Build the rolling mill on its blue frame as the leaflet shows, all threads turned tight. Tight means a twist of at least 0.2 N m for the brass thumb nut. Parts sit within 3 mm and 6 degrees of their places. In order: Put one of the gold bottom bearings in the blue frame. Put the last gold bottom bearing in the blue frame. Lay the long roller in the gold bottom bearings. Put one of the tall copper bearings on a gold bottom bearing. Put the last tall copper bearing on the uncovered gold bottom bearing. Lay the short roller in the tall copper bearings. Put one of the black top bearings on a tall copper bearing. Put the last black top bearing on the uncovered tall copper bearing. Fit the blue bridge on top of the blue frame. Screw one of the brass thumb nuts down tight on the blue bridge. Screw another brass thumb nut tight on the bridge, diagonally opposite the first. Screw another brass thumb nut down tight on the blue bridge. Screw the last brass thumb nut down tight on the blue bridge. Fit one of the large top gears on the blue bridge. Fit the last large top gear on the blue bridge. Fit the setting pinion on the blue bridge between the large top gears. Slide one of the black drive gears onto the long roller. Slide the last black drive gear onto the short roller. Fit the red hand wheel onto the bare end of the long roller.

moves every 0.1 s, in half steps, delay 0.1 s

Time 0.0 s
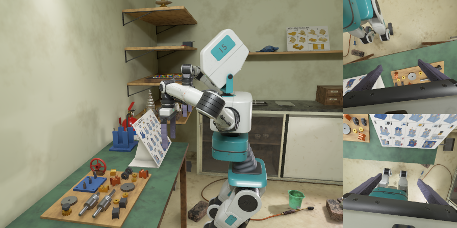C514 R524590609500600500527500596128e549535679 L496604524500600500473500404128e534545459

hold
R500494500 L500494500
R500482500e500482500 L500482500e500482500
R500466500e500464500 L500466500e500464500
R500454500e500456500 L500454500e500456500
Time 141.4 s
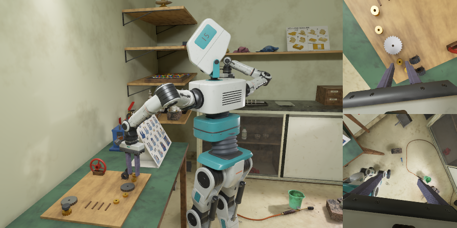C514 R607583718500600500579500562128e671549697 L448652538500600501414500552039e496542499

L498534498e484516501
L498538498498498502500e482514503
L500534498
L500520500500500500500
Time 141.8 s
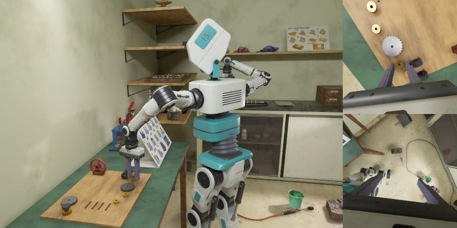C514 R607583718500600500579500562128e671549697 L448659537500600500414500551039e493545499

hold
hold
L500500500500500500460
hold
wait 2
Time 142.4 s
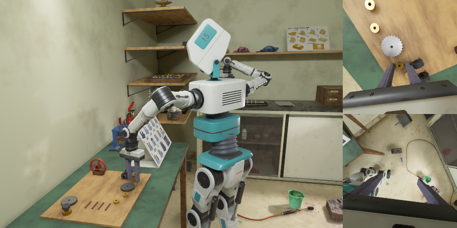C514 R607583718500600500579500562128e671549697 L448660537500600500414500551029e492545500

hold
hold
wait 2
L500478502
L500452502
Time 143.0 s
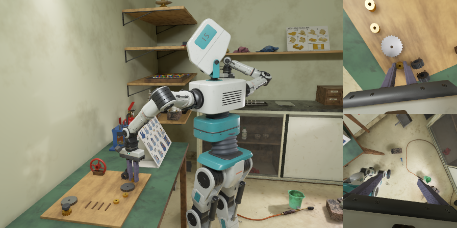C514 R607583718500600500579500562128e671549697 L448660537500600500414500551025e492545500

L502424500
L498404502e549476491
L487406511
L475420523500498500500
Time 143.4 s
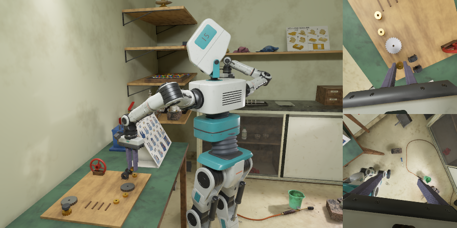C514 R607583718500600500579500562128e671549697 L447642538500600500414500551025e500541498

L454440540500494498500
L433456557500492498500
L420466568500492498500e410528527
L416470576500492500500e406538535
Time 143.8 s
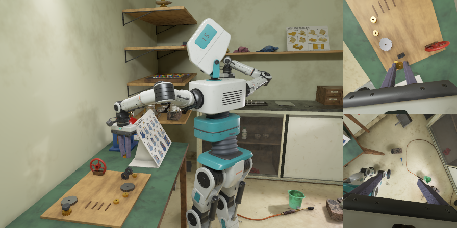C514 R607583718500600500579500562128e671549697 L434629550501600500412501547025e487542502

L421472584500490500500e405540545
L429474590500490500500e409542553
L443478599500490502500e415550560
L456480608500490502500
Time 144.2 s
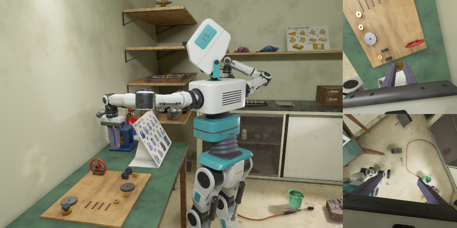C514 R607583718500600500579500562128e671549697 L418623570502600500408502540025e467552514

L470482613500492502500
L484486615502492500500
L492488618502490502500
L498488618500490502500
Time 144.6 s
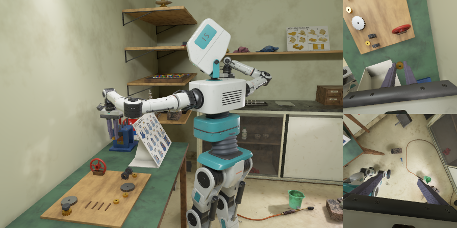C514 R607583718500600500579500562128e671549697 L414620592502600500406502534025e455562527

L500488620500492502500
L500490620500492500500
L502490618500492500500
L502490616500492502500
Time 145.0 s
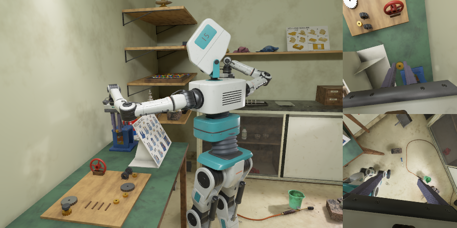C514 R607583718500600500579500562128e671549697 L414617622502600500404502527025e444571557

L506492610502492502500e491498600
L512494605502492502500
L523496597502492504500
L531502588500494504500
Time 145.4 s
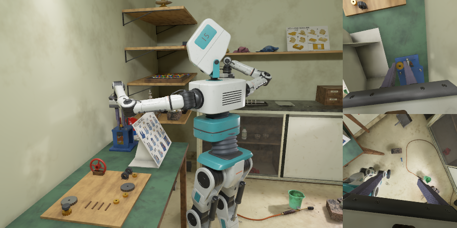C514 R607583718500600500579500562128e671549697 L417615645501600500402501520025e443571579

L523512557500496502500
L511522527
L504522508
L502516500
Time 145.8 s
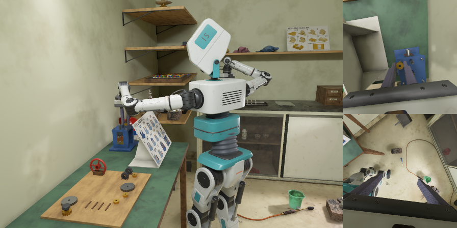C514 R607583718500600500579500562128e671549697 L420619653500600500402500518025e444572586

L500506500
hold
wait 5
L498506500
L496512500
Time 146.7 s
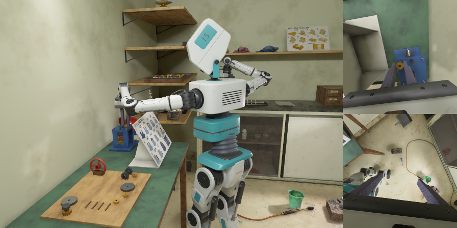C514 R607583718500600500579500562128e671549697 L420620653500600500402500518025e444573585

L496514498
L500514498
L500512500
L500512500
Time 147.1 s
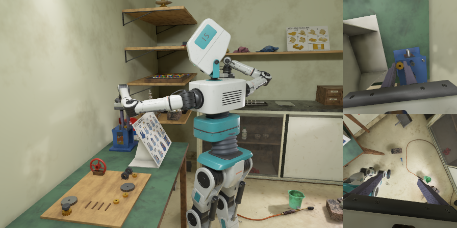C514 R607583718500600500579500562128e671549697 L419623653500600500402500518025e444574585

L500512500
L500512500
hold
hold
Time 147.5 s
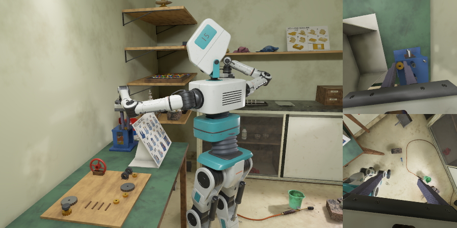C514 R607583718500600500579500562128e671549697 L420625653500600500402500518025e445575585

hold
L500506500500502500500
L500506500500506500500
L500506500500518502500
L498506500500538500500
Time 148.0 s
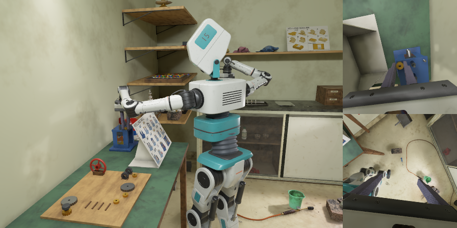C514 R607583718500600500579500562128e671549697 L420625653500600500403500525025e445575584

L498504500500562500500
L500504500500586500500
L500504500500598500500
L500504500500602500500
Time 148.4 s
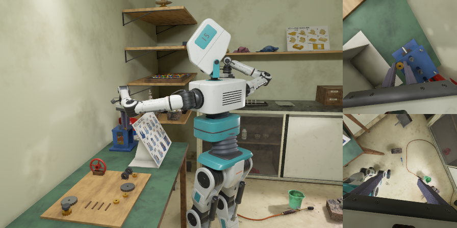C514 R607583718500600500579500562128e671549697 L420625653500600500433500575025e444574584

L498506500500604500500
L498506500500604500500
L498506500500604500500
L498506500500604500500
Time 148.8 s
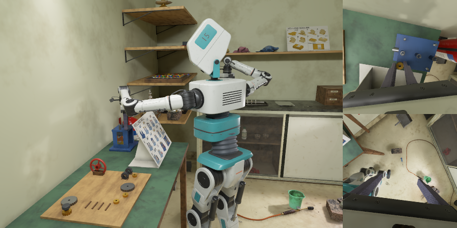C514 R607583718500600500579500562128e671549697 L420625653500600500496500600025e444573584

L498506500500604500500
L498506500500604500500
L498506500500604500500
L498506500500604500500
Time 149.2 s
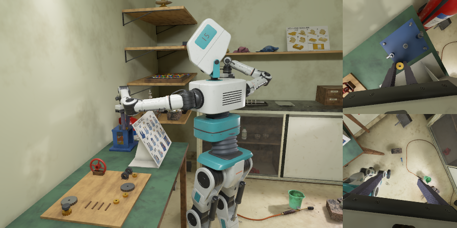C514 R607583718500600500579500562128e671549697 L420625653500600500574500567025e444571583

L498506500500604500500
L498506500500604500500
L500506500500604500500
L500506500500604500500
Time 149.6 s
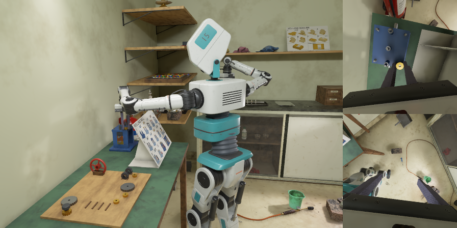C514 R607583718500600500579500562128e671549697 L420625653500600501600501495025e444570583

L500506500498604500500
L498506500498604500500
L500506500500604500500
L500506500500604500500
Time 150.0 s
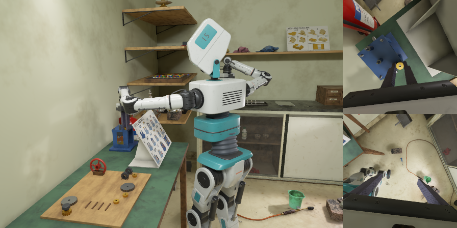C514 R607583718500600500579500562128e671549697 L419625653499600501567501426025e443569583

L500506500500604500500
L500506500500604500500
L500506500498604500500
L500506500498604500500
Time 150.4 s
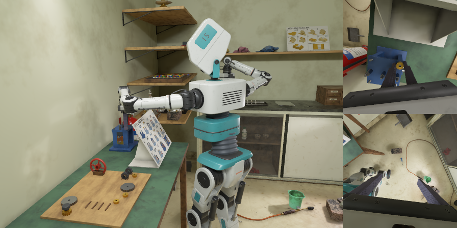C514 R607583718500600500579500562128e671549697 L419625653499600501495501400025e443568582

L500506500500604500500
L500506500500604500500
L500506500498592500500
L500506500498572500500
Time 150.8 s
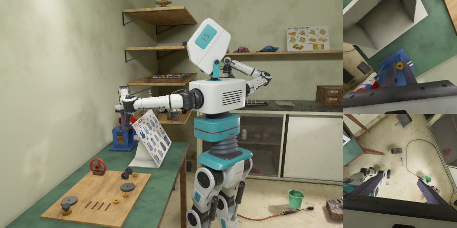C514 R607583718500600500579500562128e671549697 L420625653500600501428500430025e443568582

L500506500500550500510
L500506500500528500500
hold
L500506500498498500500
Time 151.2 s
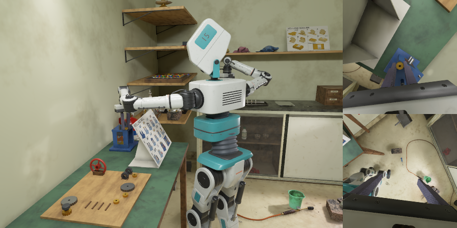C514 R607583718500600500579500562128e671549697 L420625653499600501414500450025e443568582

L500506500498482500500
L498500500500462500500
L500498500502438500500
L500498500500412500500
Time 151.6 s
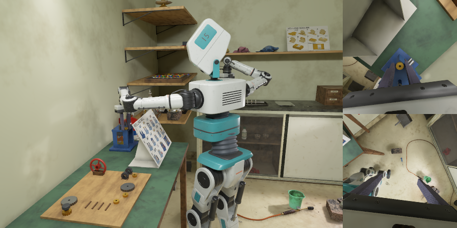C514 R607583718500600500579500562128e671549697 L419626653500600500432500427035e443568582

L500498500500396500500
L500500500500392500500
L500500500500392500500
L500500500500390500500
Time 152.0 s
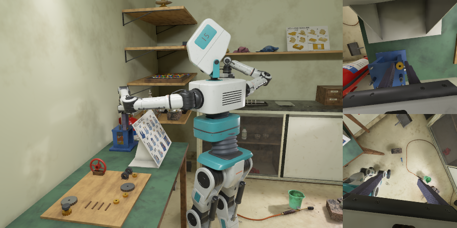C514 R607583718500600500579500562128e671549697 L419626653500600500495500400035e443569583

L500500500500390500500
L500500500500390500500
L500498500500392500500
L500498500502392500500
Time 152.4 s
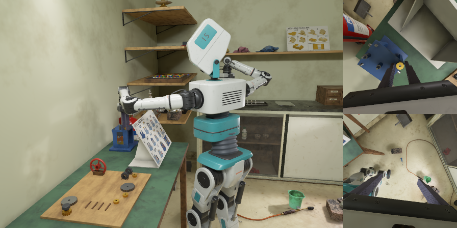C514 R607583718500600500579500562128e671549697 L419626653500600500578500437035e444570583

L500500500502390500500
L500500500500390500500
L500500500500392500500
L500500500500392500500
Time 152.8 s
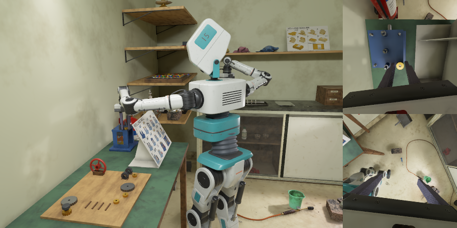C514 R607583718500600500579500562128e671549697 L419625653500600501600500505035e444570583

L500500500500390500500
L500500500500390500500
L502500500500392500500
L502500500500392500500
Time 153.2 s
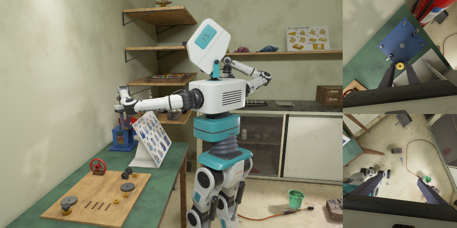C514 R607583718500600500579500562128e671549697 L419625653500600501555499584035e444572583

L500498500500390500500
L500498500500390500500
L500500500500390500500
L500500500498392500500
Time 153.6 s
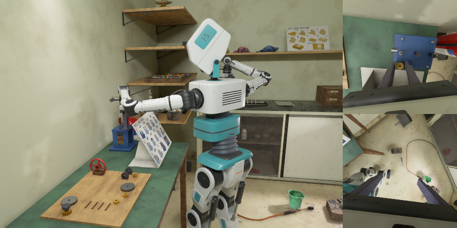C514 R607583718500600500579500562128e671549697 L420625653500600501475499597035e444573583

L500500500498392500500
L500500500500390500500
L500500500500402500500
L500500500500426500500
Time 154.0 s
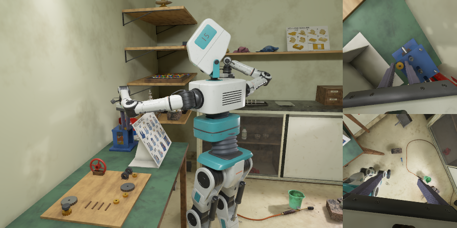C514 R607583718500600500579500562128e671549697 L420625653500600500417500556035e444574584

L500500500500452500464
L500500500500474500500
L500500500500490500500
hold
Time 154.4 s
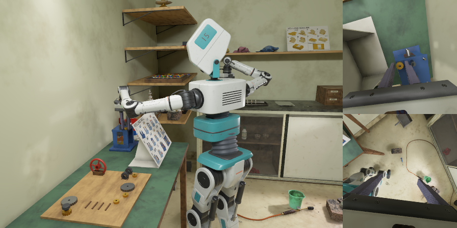C514 R607583718500600500579500562128e671549697 L419625653500600500404500527032e445575584

L500500500500500500500
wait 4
L500500500500502500500
L500500500500506500500
L500500500500518500500
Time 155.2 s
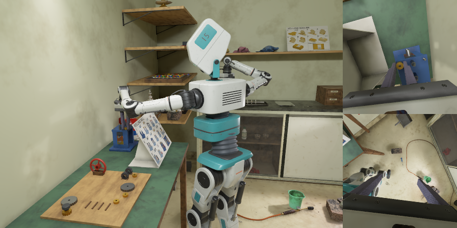C514 R607583718500600500579500562128e671549697 L419625653500600500404500528025e445575584

L500500500500538500500
L500500500500564500500
L500500500500588500500
L500500500500604500500
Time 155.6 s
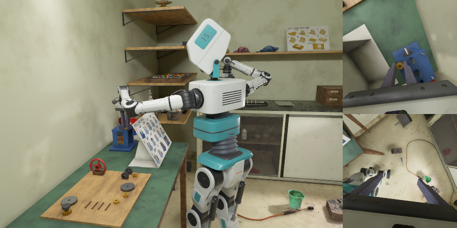C514 R607583718500600500579500562128e671549697 L419625653500600500416500554025e444575584

L500500500500608500500
L500500500500608500500
L500500500500610500500
L500500500500610500500
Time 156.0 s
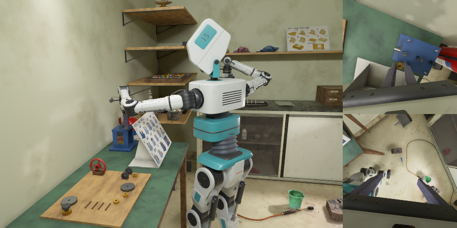C514 R607583718500600500579500562128e671549697 L419625653500600500491500600025e444573584

L500500500500610500500
L500500500500610500500
L500500500500608500500
L500500500500608500500
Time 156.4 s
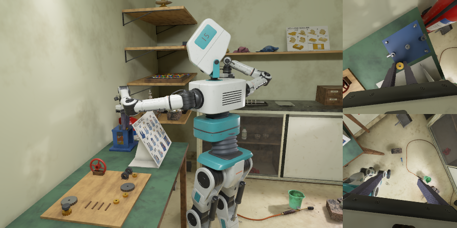C514 R607583718500600500579500562128e671549697 L419625653500600500568500573025e444571583

L500500500500610500500
L500500500500610500500
L500500500500610500500
L500500500500610500500
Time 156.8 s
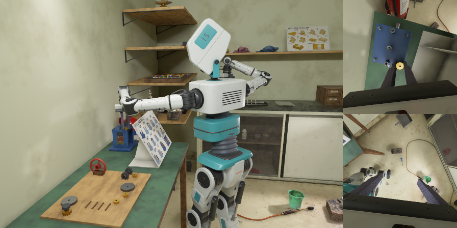C514 R607583718500600500579500562128e671549697 L420625653500600501600500499025e444570583

L498500500500608500500
L498500500500608500500
L498500500500610500500
L498500500500610500500
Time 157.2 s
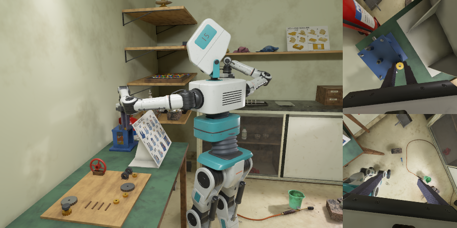C514 R607583718500600500579500562128e671549697 L420625653500600501574500433025e443570583

L498500500500610500500
L498500500500610500500
L498500500500608500500
L498500500500608502500
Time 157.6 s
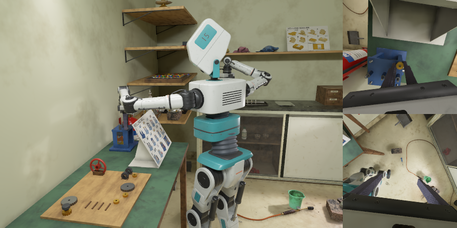C514 R607583718500600500579500562128e671549697 L420625653500600500488500401025e443568583

L498500500500610502500
L498500500500598500500
L498500500500574500500
L498500500500548500511
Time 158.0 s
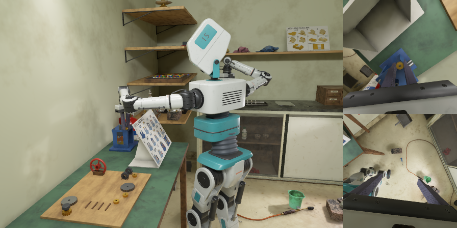C514 R607583718500600500579500562128e671549697 L420625653500600500423500436025e443568583

L498500500500526500500
hold
L498500500500498502500
L498500500500482502500
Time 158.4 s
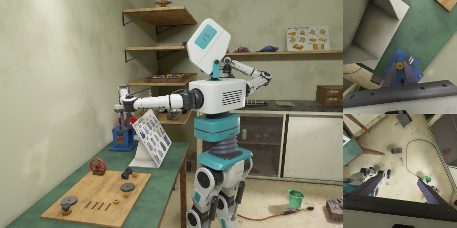C514 R607583718500600500579500562128e671549697 L420625653500600500413500450025e443568583

L502500500500460500500
L502500500500436500500
L502500502500412500500
L500500502500396500500
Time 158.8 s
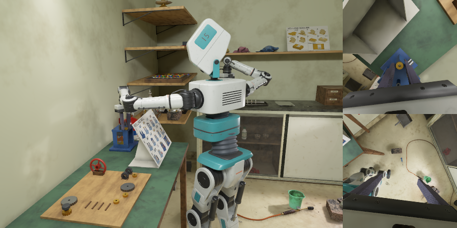C514 R607583718500600500579500562128e671549697 L419625653499600500431500427036e443568583

L500500500500392500500
L500500498502390500500
L500500500502390500500
L500502500500390500500
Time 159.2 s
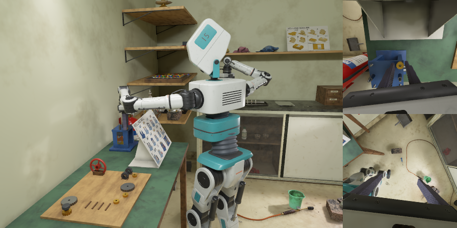C514 R607583718500600500579500562128e671549697 L419625653500600500506500400036e443569583

L500500500500392500500
L500500500500392500500
L500500500500390500500
L500500500500390500500
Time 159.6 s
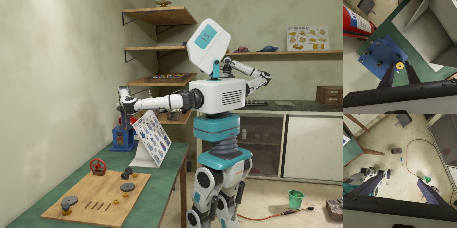C514 R607583718500600500579500562128e671549697 L419625653500600500584500445036e444570583

L500500500500392500500
L500500500500392500500
L502500500500390500500
L502500500500390500500
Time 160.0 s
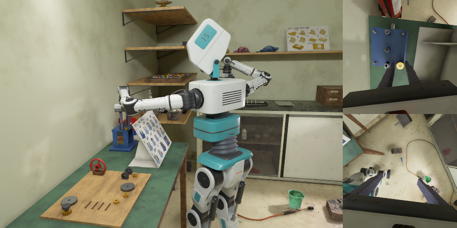C514 R607583718500600500579500562128e671549697 L419625653500600500597500526036e444571583

L500500500500392500500
L500500500500392500500e500500498
L500500500500390502500
L498500500500390502500
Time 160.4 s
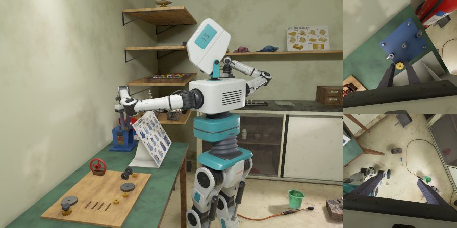C514 R607583718500600500579500562128e671549697 L420625653500600500555500583036e444572583

L500502500500392500500
L500500500500392500500
L500500500500390500500
L500500500500390500500
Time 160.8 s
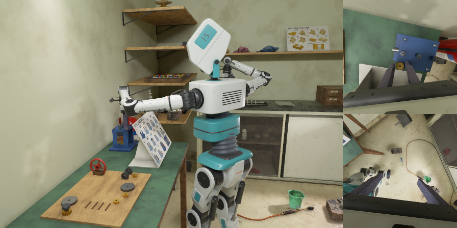C514 R607583718500600500579500562128e671549697 L419625653500600500465500594036e444573584

L500500500500390500500
L500500500500404500500
L500500500500426500500
L500500500500450500464
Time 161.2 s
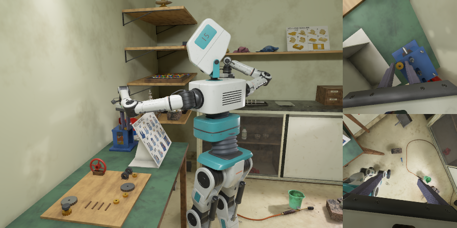C514 R607583718500600500579500562128e671549697 L419625653500600500410500544036e444575584

L500500500500474500500
L500500500500490500500
hold
hold
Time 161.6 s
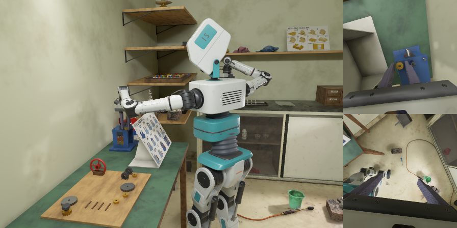C514 R607583718500600500579500562128e671549697 L419625653500600501404500527036e444575584

hold
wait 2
L500500500500502500500
L500500500500506500500
L500500500500520500500
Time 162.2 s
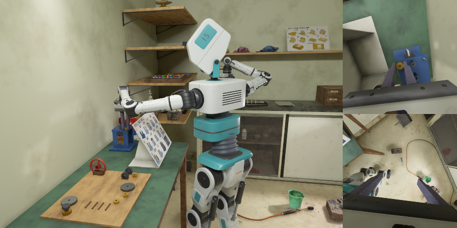C514 R607583718500600500579500562128e671549697 L419625653500600500404500529025e444575584

L500500500500538500500
L500500500500562500500
L500500500500588500500
L500500500500604500500
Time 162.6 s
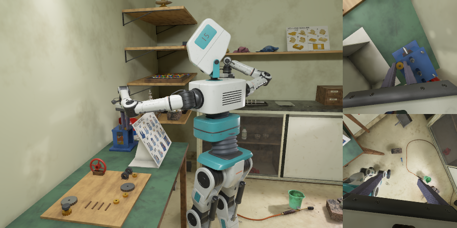C514 R607583718500600500579500562128e671549697 L419625653500600500427500569025e444574584

L500500500500608500500
L500500500500610500500
L500500500500610500500
L500500500500610500500
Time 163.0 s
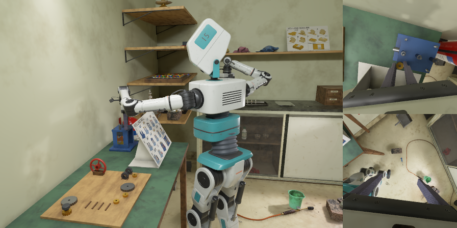C514 R607583718500600500579500562128e671549697 L419625653500600500502500600025e444572583

L500500500500610500500
L500500500500610500500
L500500500500608500500
L500500500500608500500
